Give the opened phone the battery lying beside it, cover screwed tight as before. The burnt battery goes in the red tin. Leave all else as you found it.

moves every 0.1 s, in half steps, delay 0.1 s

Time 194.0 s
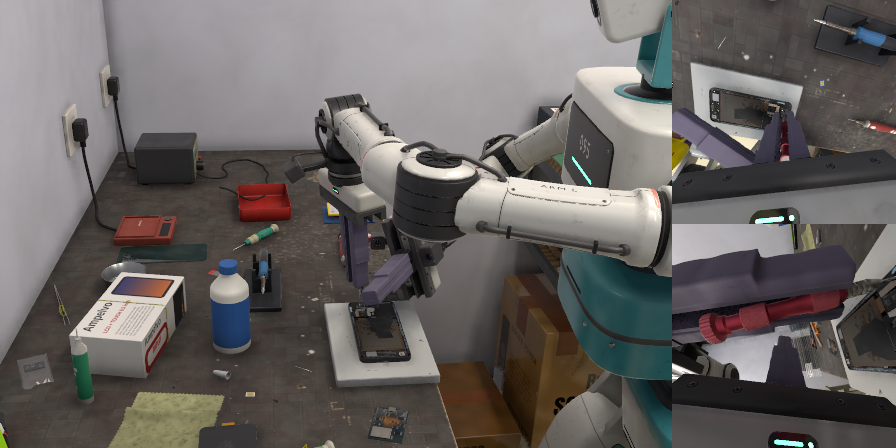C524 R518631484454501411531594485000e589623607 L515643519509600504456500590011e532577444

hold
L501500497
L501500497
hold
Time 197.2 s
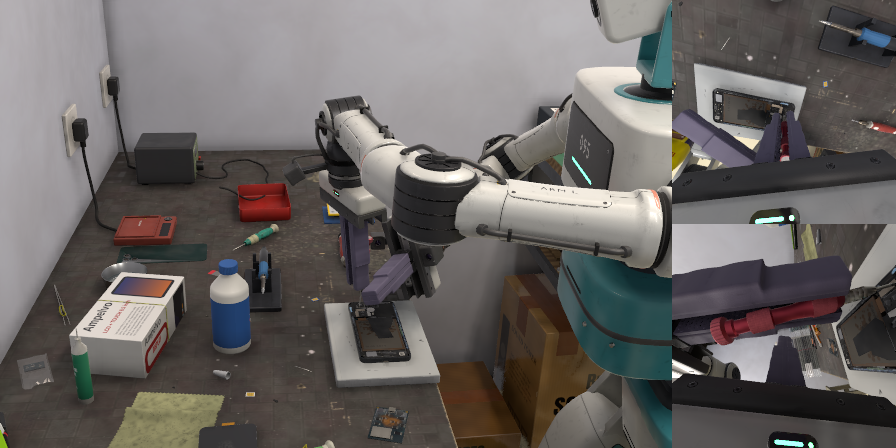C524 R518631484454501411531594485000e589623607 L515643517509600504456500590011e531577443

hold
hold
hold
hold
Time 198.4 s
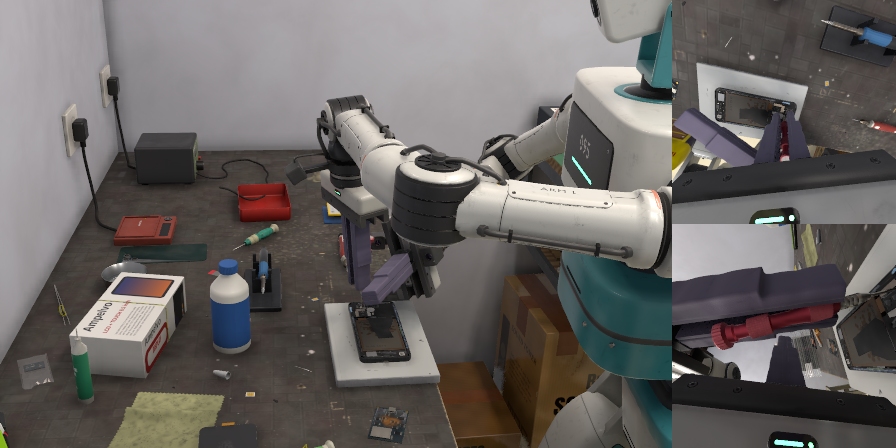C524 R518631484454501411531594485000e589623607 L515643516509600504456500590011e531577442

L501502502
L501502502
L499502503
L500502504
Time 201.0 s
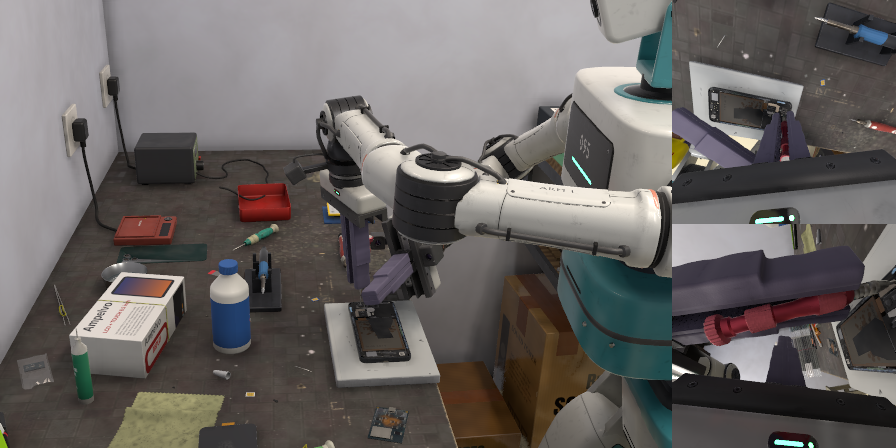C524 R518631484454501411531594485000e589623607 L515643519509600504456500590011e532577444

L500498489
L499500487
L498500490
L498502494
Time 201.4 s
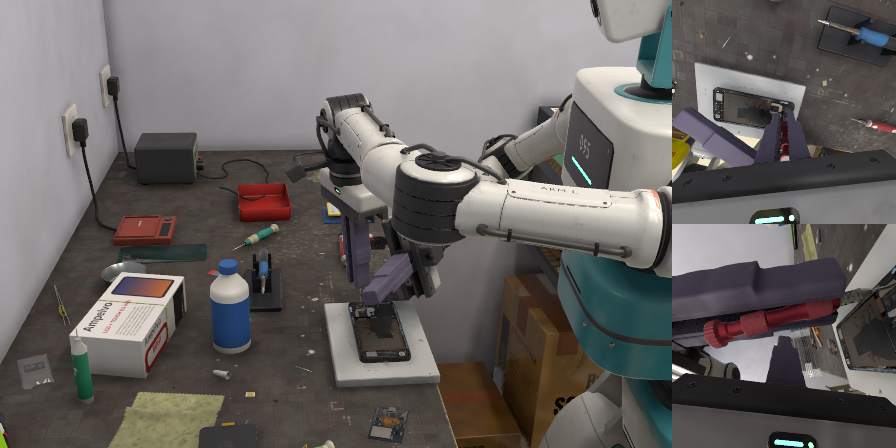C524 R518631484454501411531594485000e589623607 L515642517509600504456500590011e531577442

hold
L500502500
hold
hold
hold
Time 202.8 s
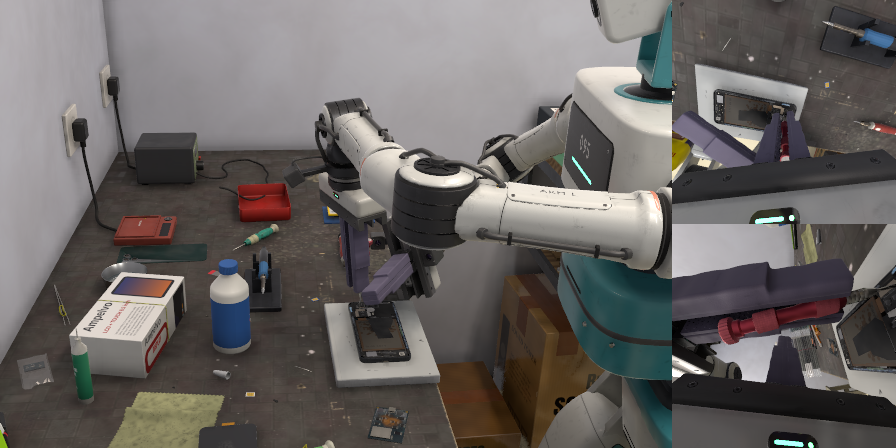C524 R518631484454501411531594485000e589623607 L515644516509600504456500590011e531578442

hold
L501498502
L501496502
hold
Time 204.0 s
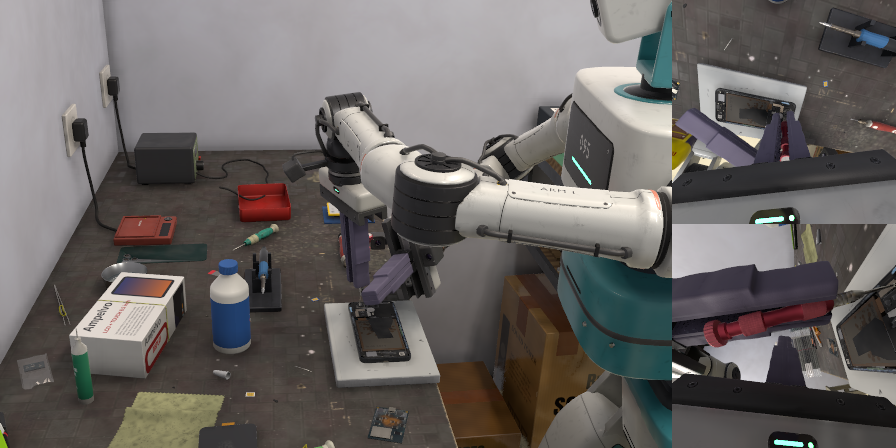C524 R518631484454501411531594485000e589623607 L515641517509600504456500590011e531577442

hold
hold
R512500502501496504500
R526500505503490507500
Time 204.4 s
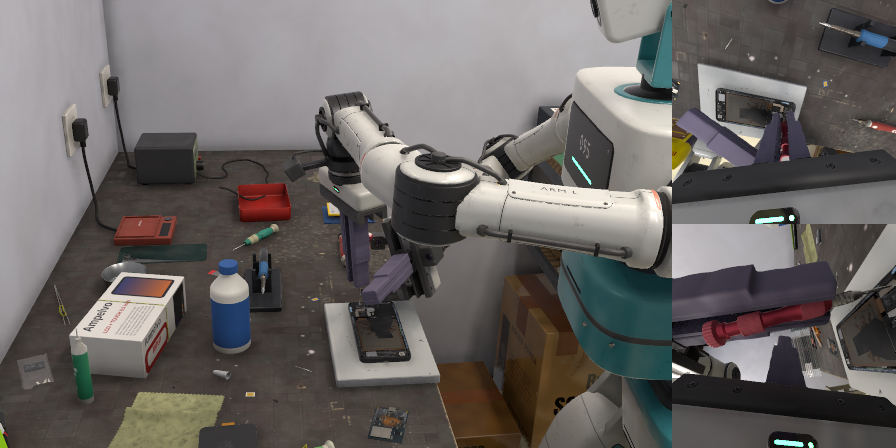C524 R518631484455500411530594485000e589623607 L515641517509600504456500590011e531577442

R542500509506482510500
R557500514510476513500
R564502519510472515500 L499496498
R562502527510474515500 L499494496
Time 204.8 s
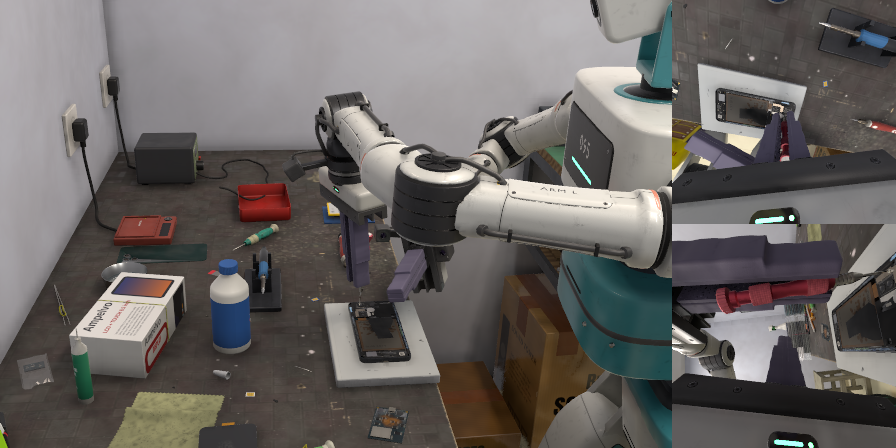C524 R528631487468502405523597494000e589615612 L515641517509600504456500590011e531577442

R546502544508480510500 L498492490502502499500
R528504560505486507500 L498488484503504501500
R514506576 L497486471504508505500
R504504585 L501486459507514506500e493490440
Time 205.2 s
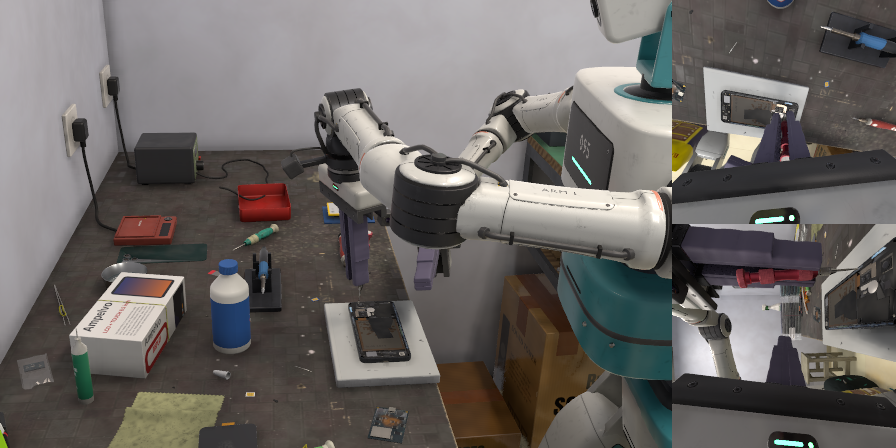C524 R537632498480506402516599502000e594604619 L514639514508600506458498591011e531576439

R500504586 L503486449512518508500e495492418
R500506580503500497534 L504490440515522509500e501498400
R498512553515498483500 L507492432515528511500
R494514524526498472500 L509490432516528513500
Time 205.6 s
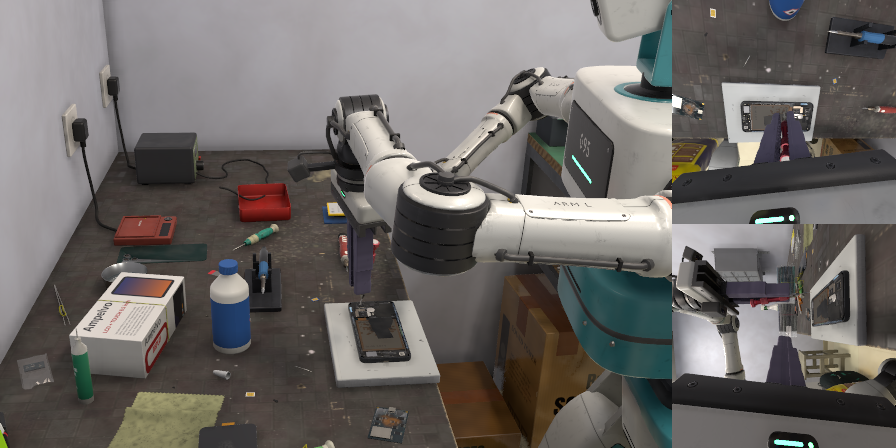C524 R538633516481509402519598505000e603594623 L515637501502599515473486595011e530575421

R495514498532500468500 L508492441515524511500
R495514483534502467500 L507494452512520508500
R494514479533504465500e464486497 L507496458509518507500
R493514477536506466500e448480493 L507496458509518507500
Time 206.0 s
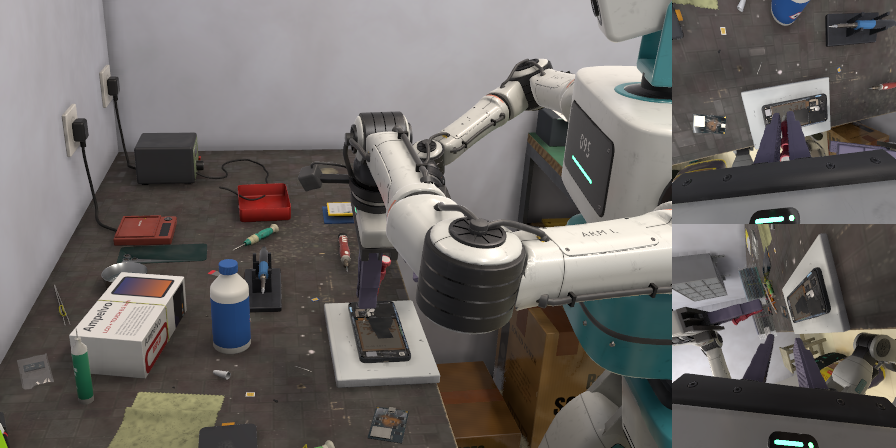C524 R537636515487536408542586528034e602589623 L517635489497597526492474596011e534577400

R495512476537510468500e439476488 L506494457511518506500
R493512477537514468500e431468485 L506494457511516506500
R493512477541516468500e413454472 L506494457510518509500e519504467
R492514475546520469500e397430458 L507494452513520510500e545510435
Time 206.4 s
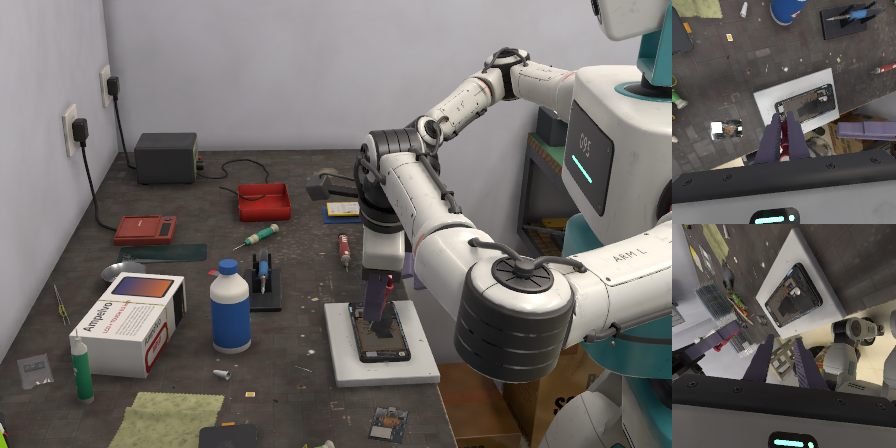C524 R536639510493563423564563545034e589584621 L518633479495594534507467594011e541580386

R491514478550524469500e388416435 L508494445515522511500
R490512476557532470500 L509492438515524511500
R487512473562540473500 L511490437515526511500
R484510472563544479500 L511492442515524509500
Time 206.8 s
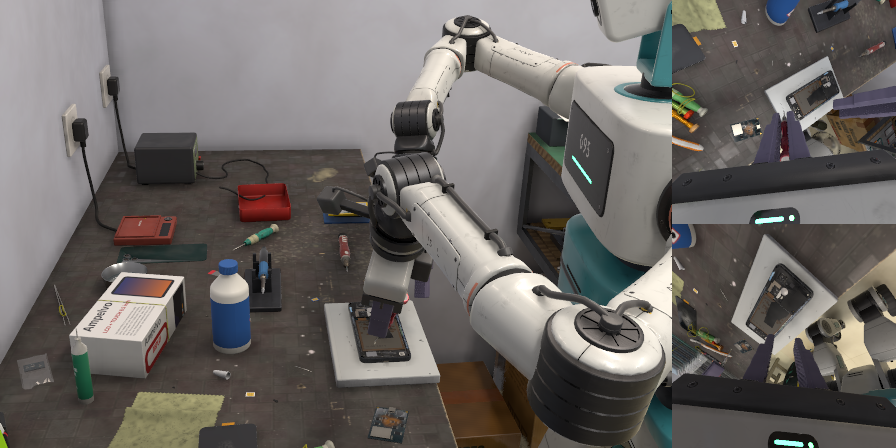C524 R534642505498590456584526548034e564567606 L520632467493589545527458587011e553583371

R486512471561542486500 L508494451512520508500
R480516478548532491500 L505494465509514507500
R472520483531522496500 L504496479506510504500
R470526490514512498500 L503498490
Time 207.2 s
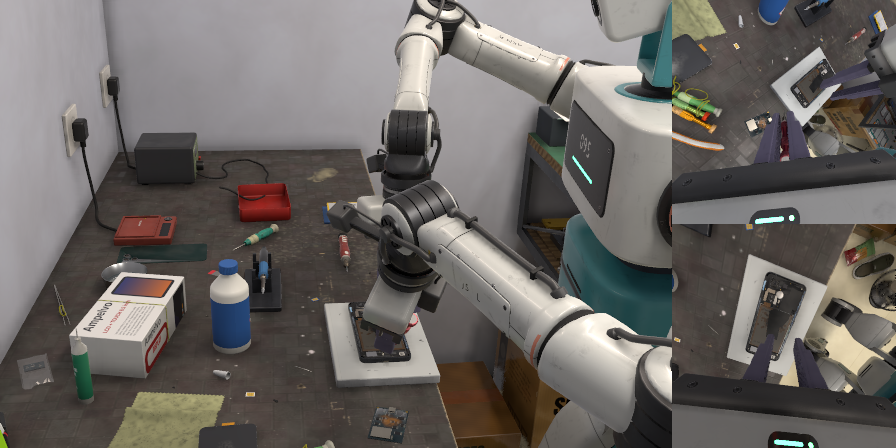C524 R529645499500600496596501527034e545553574 L522630457494584554541453578011e567584360

R473530496 L499500498500502500500
R482524499
R493516499 L500500500
R499508498
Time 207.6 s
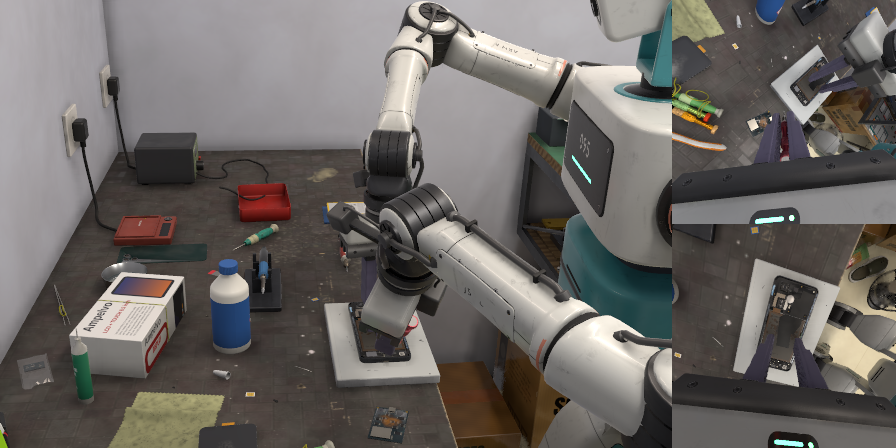C524 R524651498501600500597499524034e541555566 L522630456495584554542453577011e568585360

hold
hold
R498506501500500500497
R498510501
R499510498
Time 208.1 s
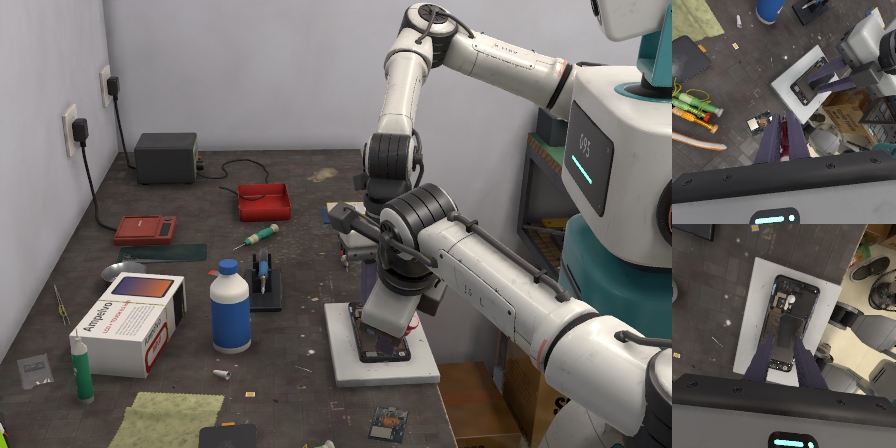C524 R524652498500600500597500524034e541556566 L522630456495584554542453577011e568585359

R499506498
R500504500
R501504502
hold
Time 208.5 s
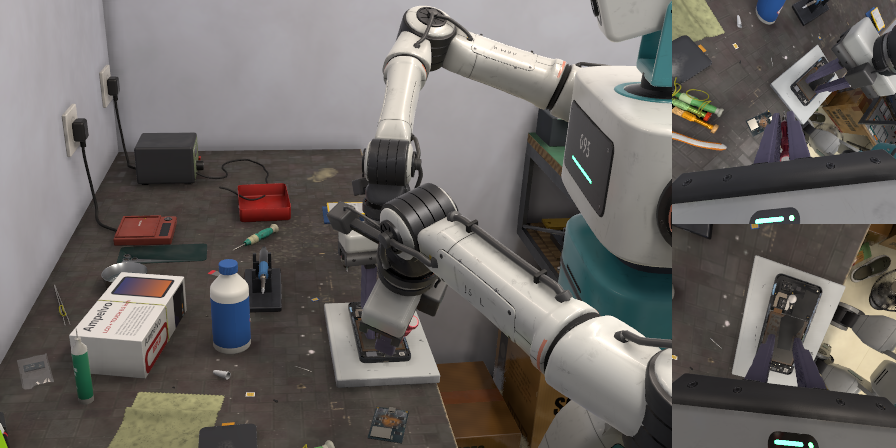C524 R524654498500600500597500524031e541557565 L522630456495584554542453577011e568585359

hold
hold
R500500500500500500494
hold
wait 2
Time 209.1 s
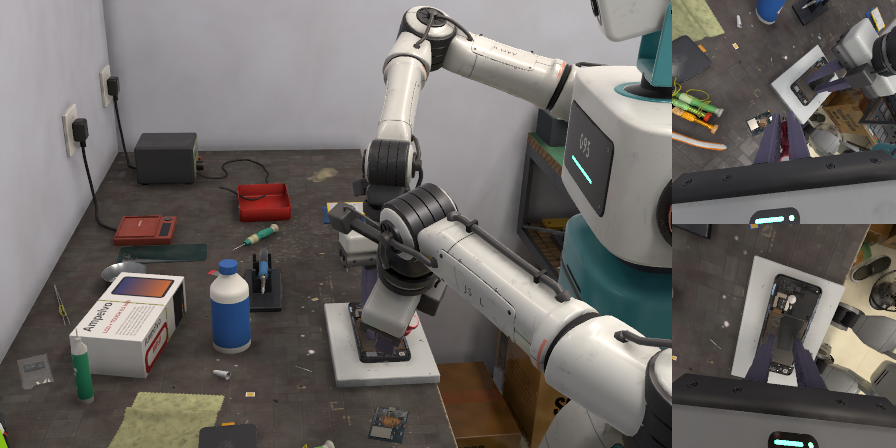C524 R524654498500600500597500524025e541557565 L522630456495584554542453577011e568585359

hold
hold
hold
hold
R500500500500500500494
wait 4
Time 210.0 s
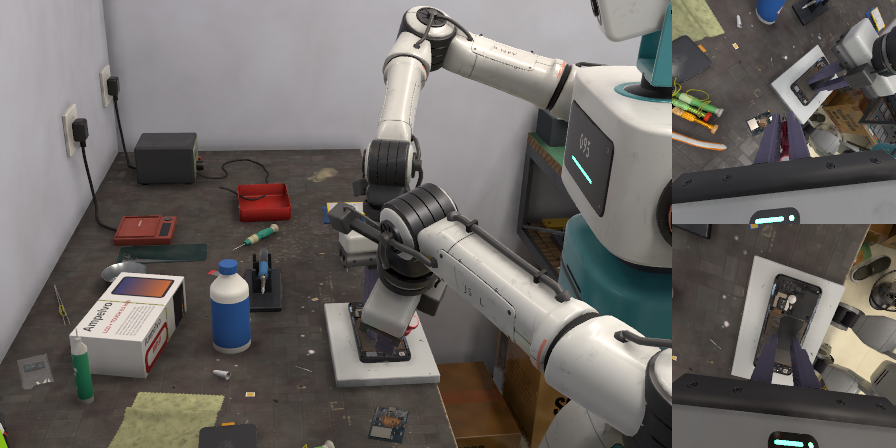C524 R524654498500600500597500524022e541557565 L522630456495584554542453577011e568585359

hold
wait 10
R500498500
R500496500
R500494500
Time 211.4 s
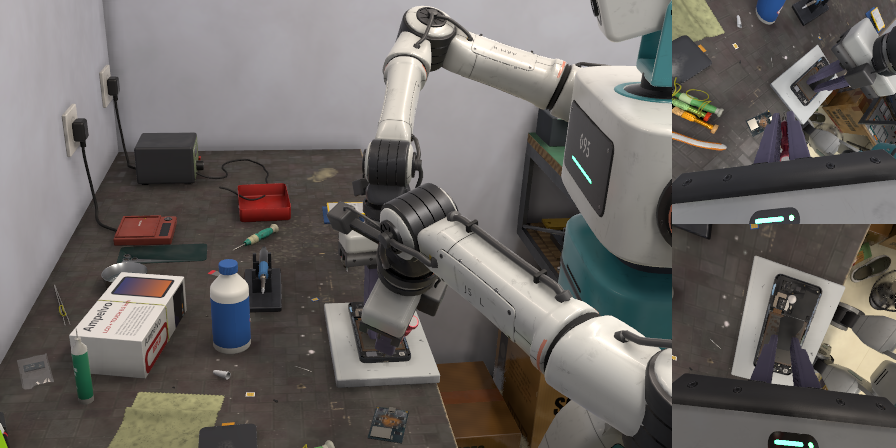C524 R524654498500600500597500524023e541557565 L522630456495584554542453577011e568585359

R500494500
R500492500
R500492500
hold
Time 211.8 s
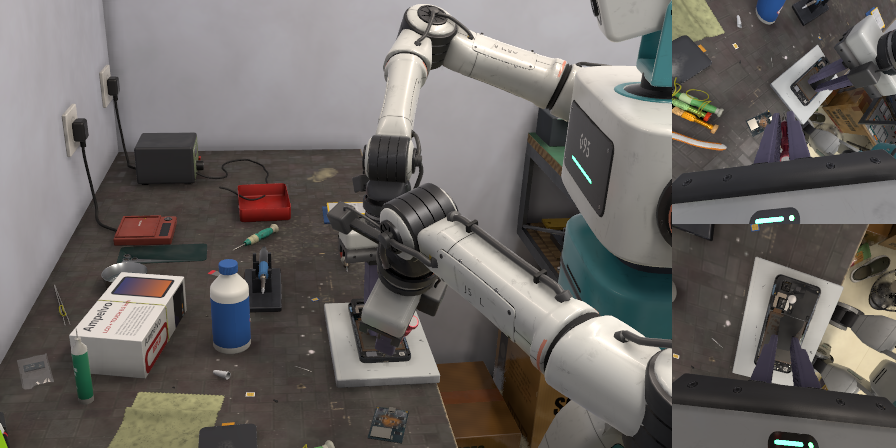C524 R524652498500600500597500524023e541557566 L522630456495584554542453577011e568585359

R500498500
hold
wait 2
R497498503
R494498511
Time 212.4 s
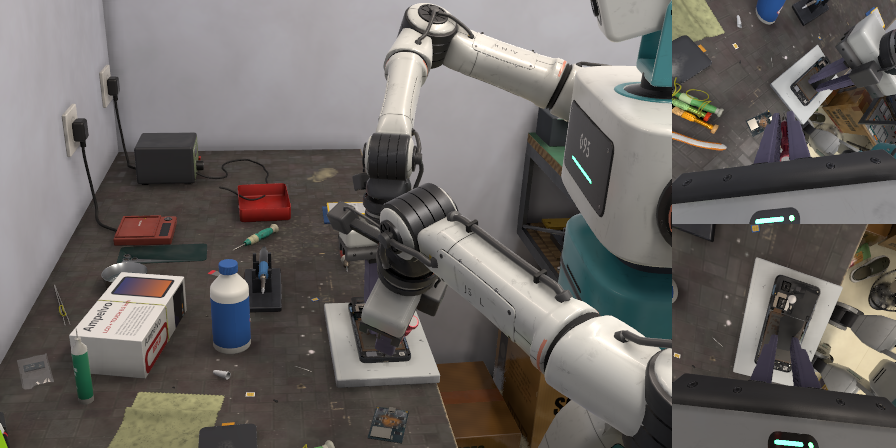C524 R524652498500600500597500524023e541556566 L522630456495584554542453577011e568585359

R487498522
R483500533e509492522
R476500542e510496530
R471498551
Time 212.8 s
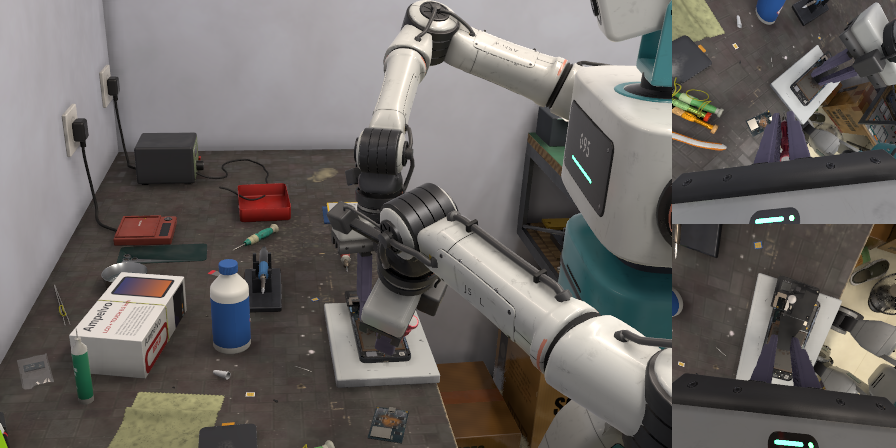C524 R521651504500600500597500524023e542556569 L522630456495584554542453577011e568585359

R468500560
R466502565
R464502566
R464502566
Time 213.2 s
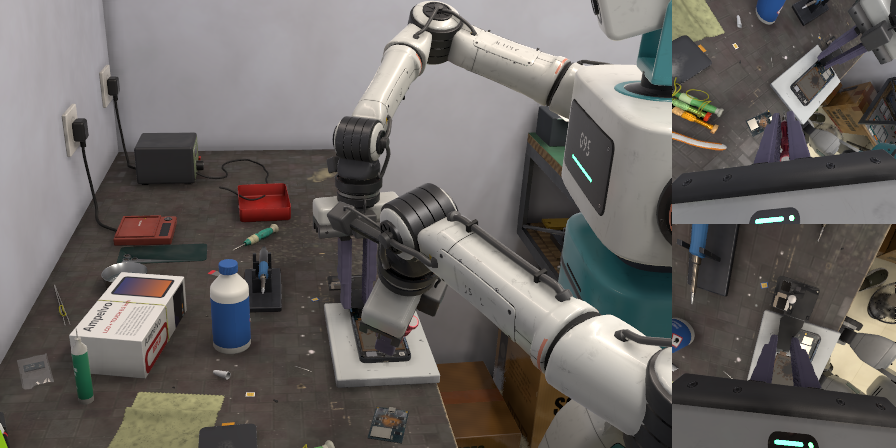C524 R513651518501600500597500524023e545557579 L522630456495584554542453577011e569584359

R464502566
R462502567
R464502566
R467504563
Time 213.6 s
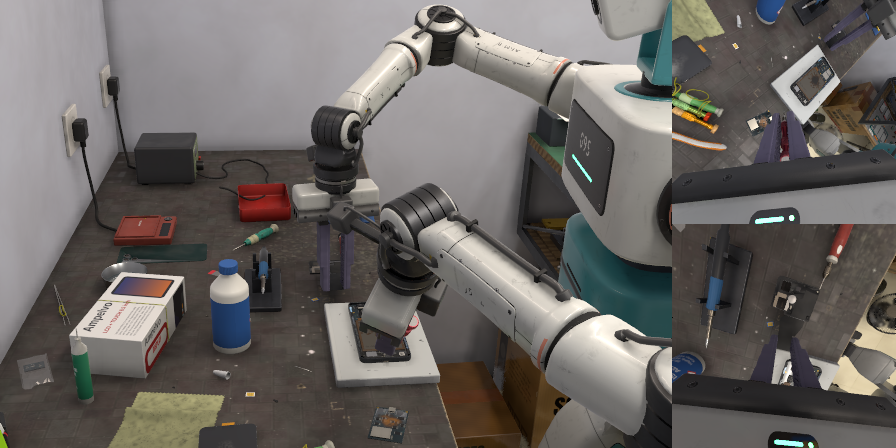C524 R505652532501600500597499524023e549560587 L522630456495584554542453577011e569584359

R472510552
R479516539
R487520522
R493522509501500502500
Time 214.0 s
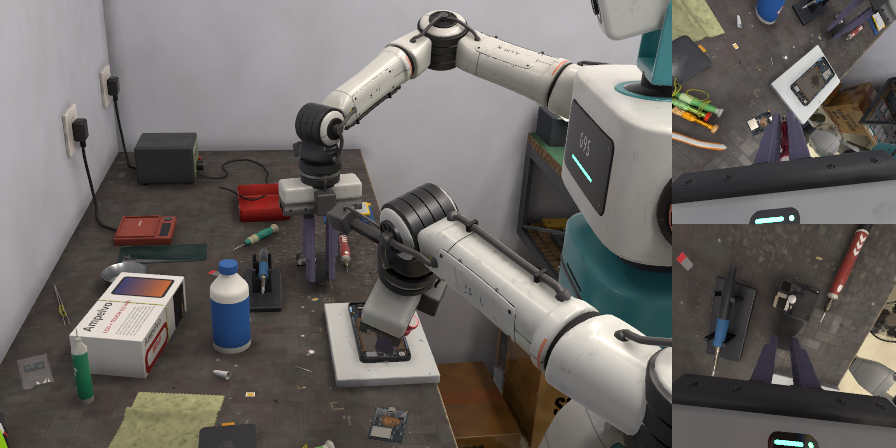C524 R499655543501600500597499524023e551563591 L522630456495584554542453577011e569584359

R498518501
R500512500
R500506500
hold
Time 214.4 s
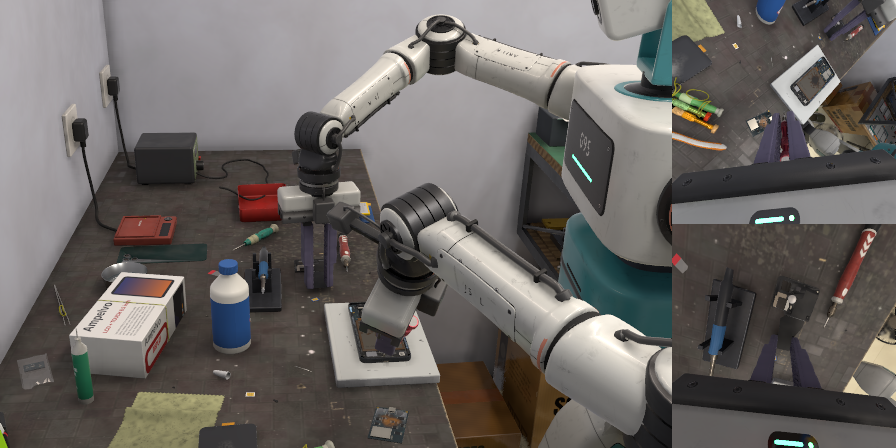C524 R499658544500600500597500524023e551564591 L522630456495584554542453577011e568584359

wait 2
R500502500
hold
R500504500
hold
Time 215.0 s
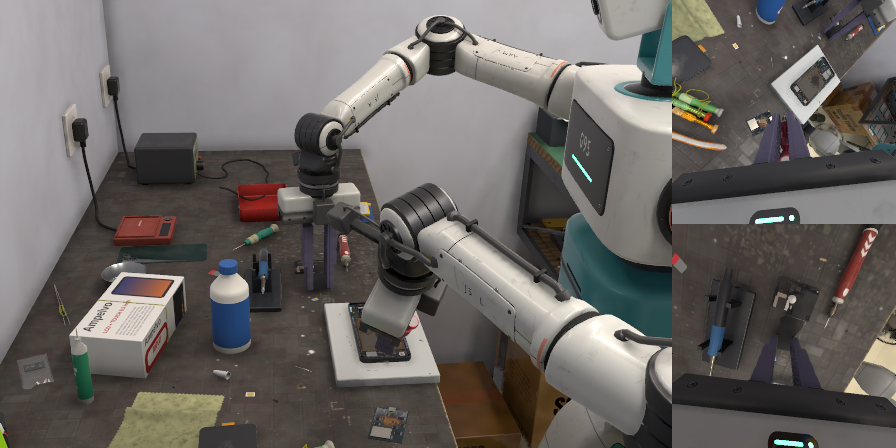C524 R499658544500600500597500524023e551565591 L522630456495584554542453577011e568584359

hold
R500502500
hold
hold
hold
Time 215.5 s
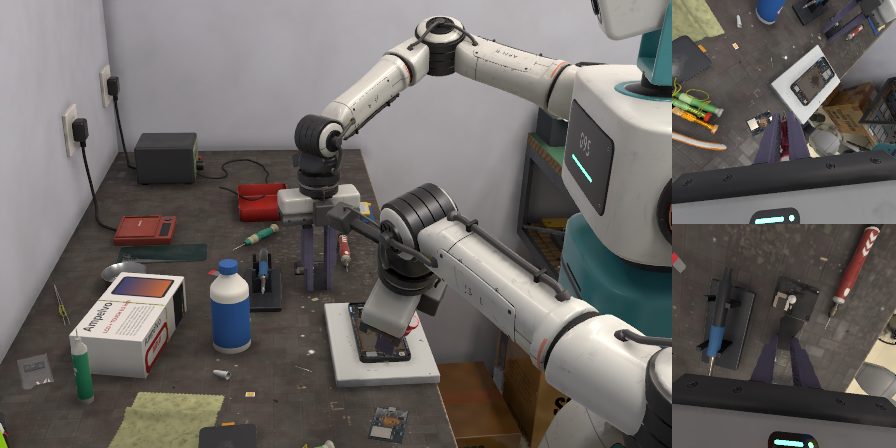C524 R499659544500600500597500524023e550565591 L522630456495584554542453577011e568584359

hold
hold
R500500500500500500510
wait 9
R502492499
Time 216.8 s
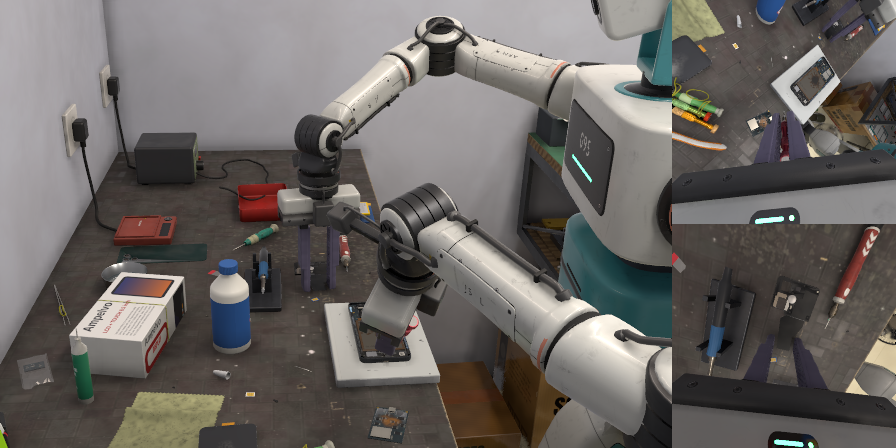C524 R499659544500600500597500524033e550565591 L522630456495584554542453577011e569584359

R502480495500496500500
R508468482500484500500
R516464465500470500540e500476489
R528468446500452500540e494476481
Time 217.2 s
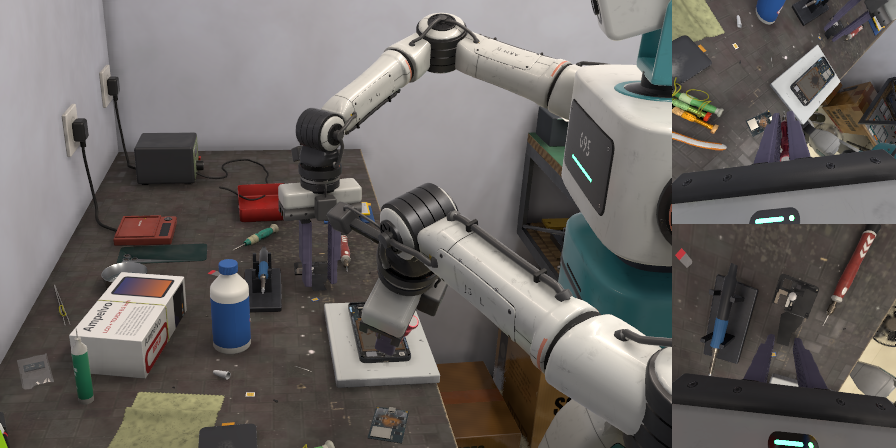C524 R500655542500600500596500530033e551563591 L522630456495584554542453577011e568584359

R536476429500436500540
R540488423502426499540
R538496424502420499540
R538500424501420497540
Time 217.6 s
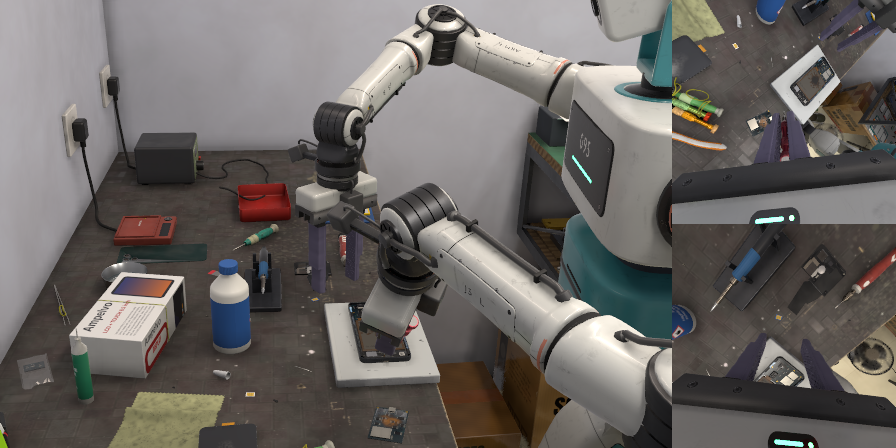C524 R507650527500600501572500569070e548559586 L522630456495584554542453577011e568585359

R540500423499420498524
R540502423500422500500
R538504424500430500500
R534506430499450498500e481500447
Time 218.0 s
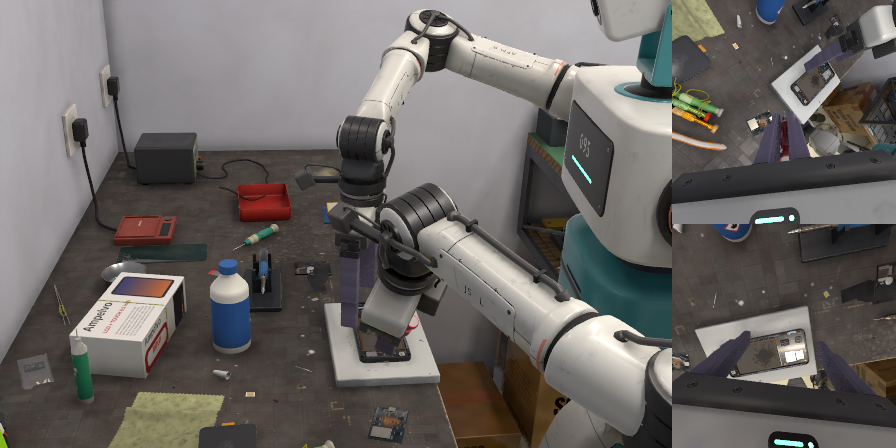C524 R516650510500600502518498598113e543560576 L522630456495584554542453577011e568585360

R530510440499470498500
R521510457500486500500
R513508473
R506504489
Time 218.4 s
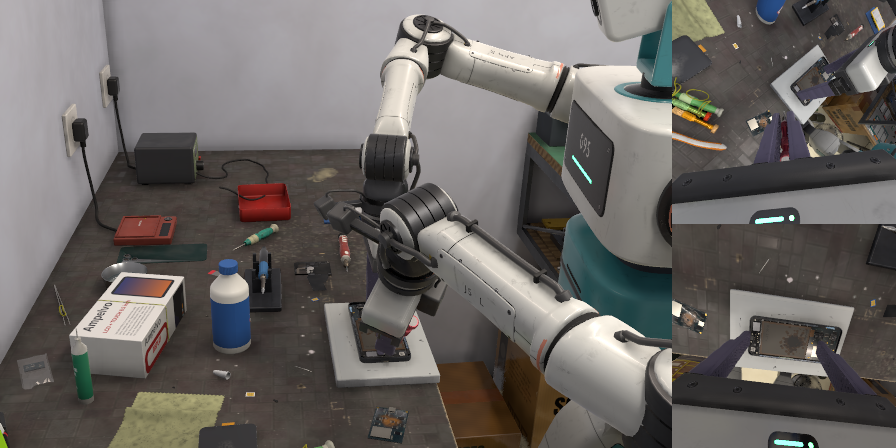C524 R523652497500600502490498600113e540561565 L522630456495584554542453577011e568585360

R501502497
hold
hold
R499504503
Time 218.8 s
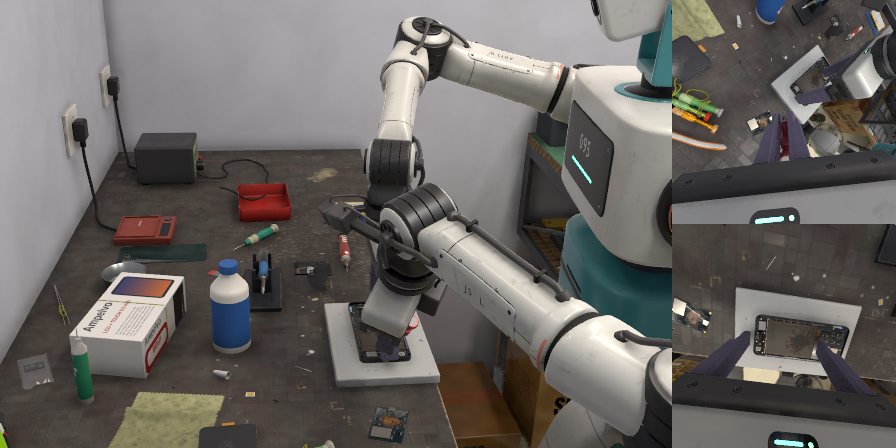C524 R523652496500600502491498600113e539561564 L522630456495584554542453577011e568585359

R499510503
R499512503500498500500
R500510500
hold
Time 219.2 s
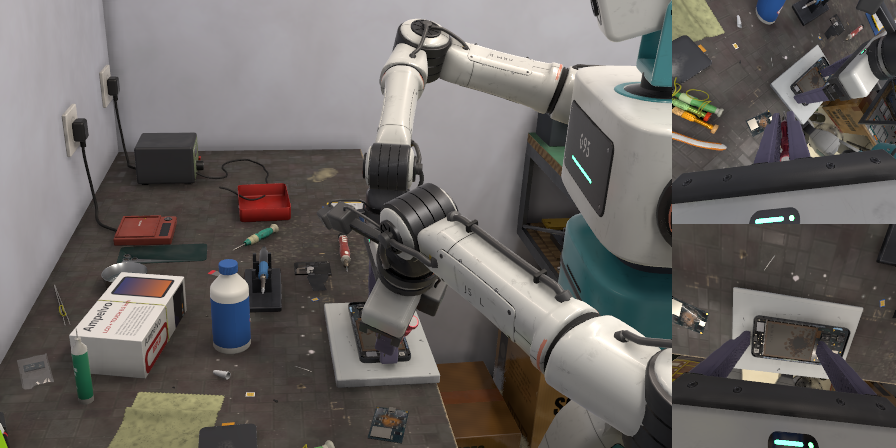C524 R523654496500600502490498599113e539562564 L522630456495584554542453577011e568585359

hold
R500500500498500501483
hold
hold
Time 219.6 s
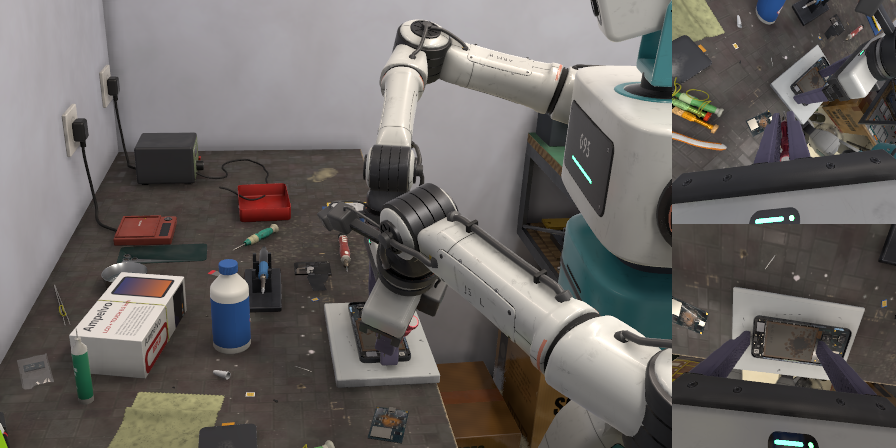C524 R523655496499600501490499599113e539562564 L522630456495584554542453577011e568585359

hold
hold
hold
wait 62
R500498500504500499500
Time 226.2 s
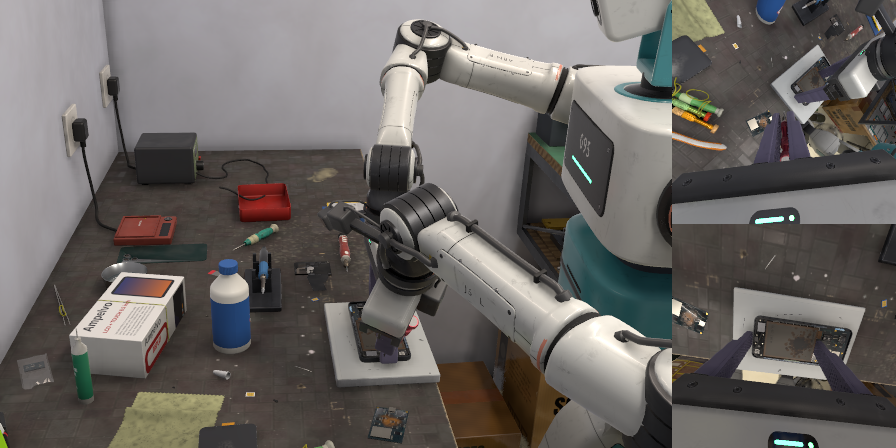C524 R523655496499600501490499599106e539562564 L522630456495584554542453577011e568585359

R500498500506500500500
R500498500507500501500
R500496500507500501500
R500496500506500500500
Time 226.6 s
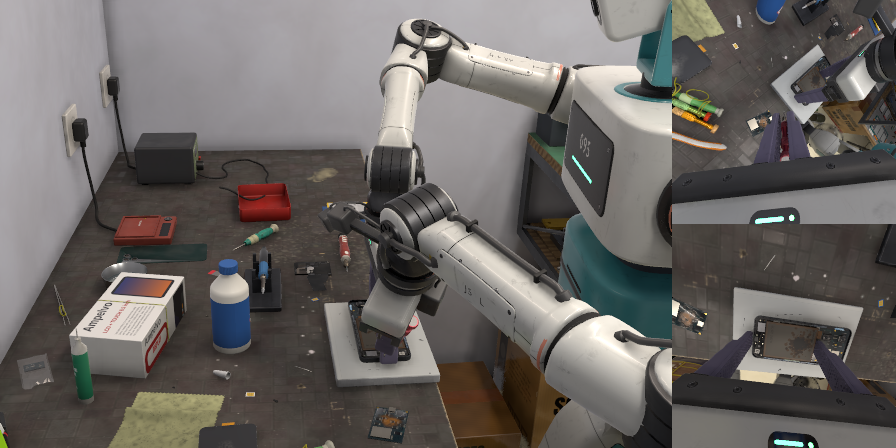C524 R523654496499600505490494599106e539562562 L522630456495584554542453577011e568585359

R500496500506500500500
hold
R498500501503500501510
R498500501501500502508
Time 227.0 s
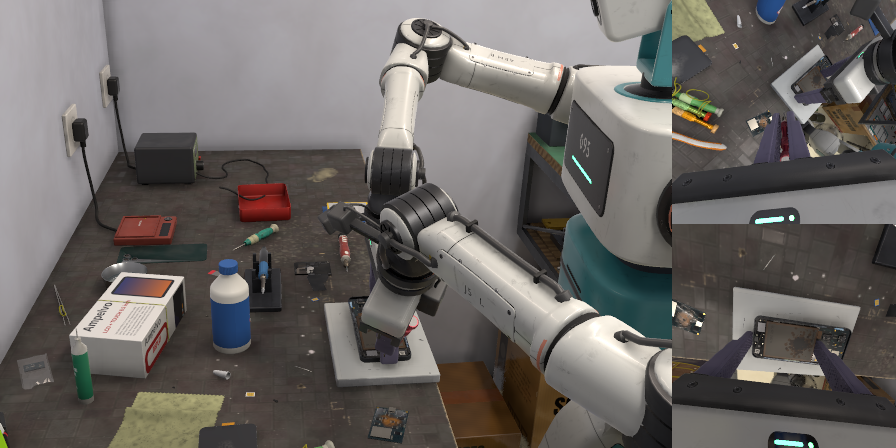C524 R523654496499600509490491599106e538561559 L522630456495584554542453577011e568585359

hold
hold
hold
hold
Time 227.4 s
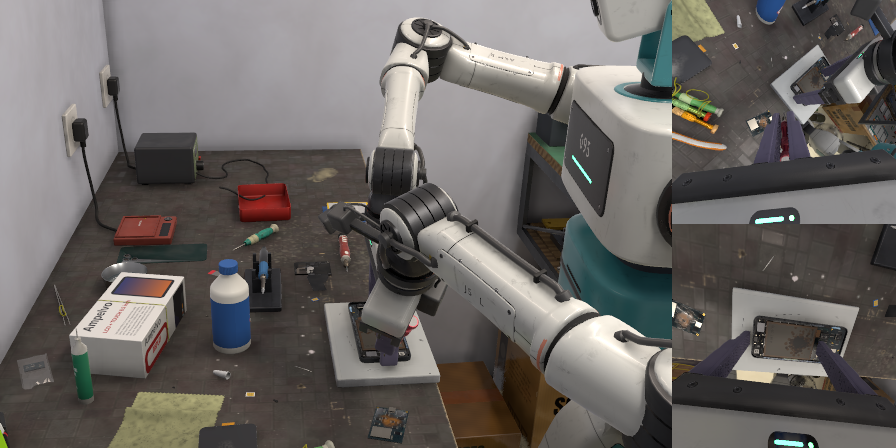C524 R523654496499600509490491599114e538561559 L522630456495584554542453577011e568585359

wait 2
R500500500499500498500
R501494497490500497500
R500492496482502499480
R501494502485500500500
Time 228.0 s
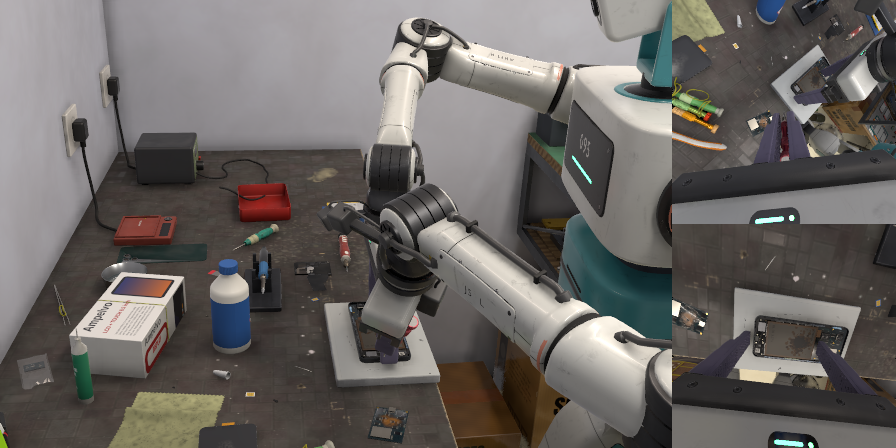C524 R523653496500600504490496599114e539561561 L522630456495584554542453577011e568585359

R500498511
R500500515497500499500
R500502515
hold
